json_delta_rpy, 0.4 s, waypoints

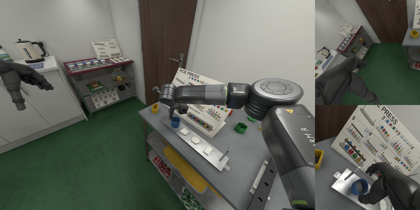R 572 -165 93, 0 -1 -100, 60 -80 0, 68, tips 15 5 125, 24 88 126, 7 88 126, -10 40 66, -21 40 59. L 472 371 324, 0 0 -100, -100 0 0, 96, tips 15 12 123, 21 -106 124, 4 -106 125, -13 -107 122, -28 -104 102. Base. Head -6 33. Camera 135 -7 526, 78 -8 -62, -10 -100 1

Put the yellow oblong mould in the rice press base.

{"right": {"position": {"x": 60.2, "y": 44.9, "z": 29.3}, "rotation": {"roll": 0.1, "pitch": -0.1, "yaw": 13.8}, "grip": 0.74, "thumb": {"thumb_x": 0.1, "thumb_y": -2.1, "thumb_z": -0.1}, "index": {"index_x": 0.0, "index_y": 1.7, "index_z": -0.1}, "middle": {"middle_x": 0.0, "middle_y": 1.8, "middle_z": 0.0}, "ring": {"ring_x": -0.1, "ring_y": 0.4, "ring_z": -0.3}, "little": {"little_x": 0.3, "little_y": 0.0, "little_z": 0.0}}, "left": {"position": {"x": 0.4, "y": 0.2, "z": -0.3}, "rotation": {"roll": 0.0, "pitch": -0.1, "yaw": 0.0}}, "base": {"forward": 0.0, "left": -0.2, "turn_left": 0.0}}
